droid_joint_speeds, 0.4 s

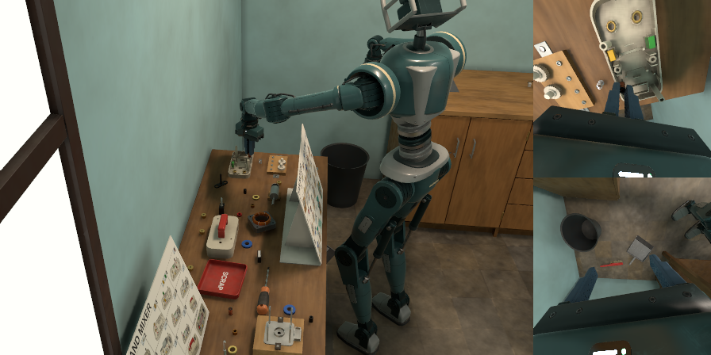R joints 60 59 -69 69 -103 81 -48, 498 -460 130, -1 -1 -100, -83 55 1, 92. L joints 69 35 -95 60 -97 66 128, 551 277 53, 0 -1 -100, 98 18 0, 10. Torso joints 473. Base. Camera -883 1634 1275, 58 -59 -56, -70 -71 2

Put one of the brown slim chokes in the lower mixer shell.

[0.00, 0.00, 0.00, 0.00, 0.00, 0.00, 0.00, 0.16, -0.03, -0.03, 0.00, -0.05, 0.00, -0.03, -0.02, 1.00, 0.000, 0.000, 0.000, 0.000]
